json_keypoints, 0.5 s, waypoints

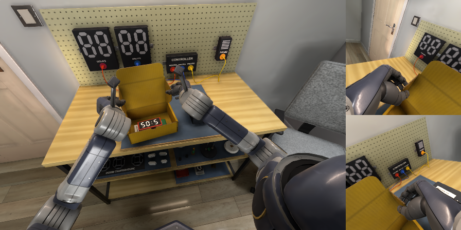R 587 -187 186, 70 48 -53, 56 -83 0, 8, tips 15 36 125, 21 60 126, 4 58 125, -13 58 122, -28 54 109. L 590 21 184, 70 -49 -53, -57 -82 0, 8, tips 15 -36 124, 21 -59 126, 4 -58 126, -13 -58 122, -28 -54 109. Base. Head -20 46. Camera 110 -28 553, 66 -24 -72, -34 -94 0
{"right": {"points": [503.0, -244.2, 249.2, 579.5, -175.1, 186.1, 595.4, -198.6, 186.1], "thumb": [14.9, 35.6, 124.6], "index": [21.3, 60.1, 126.0], "middle": [4.2, 57.9, 124.9], "ring": [-12.6, 58.4, 122.2], "little": [-28.0, 53.9, 109.3]}, "left": {"points": [506.4, 80.0, 247.7, 582.2, 10.2, 184.5, 597.9, 32.8, 184.4], "thumb": [15.0, -35.8, 124.4], "index": [21.3, -59.0, 125.9], "middle": [3.5, -57.7, 125.6], "ring": [-13.0, -57.8, 121.9], "little": [-28.0, -53.6, 109.3]}, "base": [0.0, 0.0, 0.000], "head": [-0.345, 0.797]}

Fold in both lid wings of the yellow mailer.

{"right": {"points": [503.1, -226.7, 247.8, 580.9, -159.8, 183.9, 596.8, -184.9, 183.9], "thumb": [14.9, 38.5, 124.5], "index": [21.3, 63.1, 125.5], "middle": [4.2, 57.5, 125.9], "ring": [-12.8, 56.0, 122.0], "little": [-27.0, 56.7, 109.4]}, "left": {"points": [506.4, 61.7, 247.7, 582.5, -7.4, 184.0, 599.0, 17.4, 183.8], "thumb": [14.9, -37.9, 124.3], "index": [20.2, -63.4, 125.3], "middle": [3.5, -56.0, 125.7], "ring": [-12.9, -56.9, 121.8], "little": [-27.0, -56.0, 109.3]}, "base": [0.1, -0.1, 0.000]}
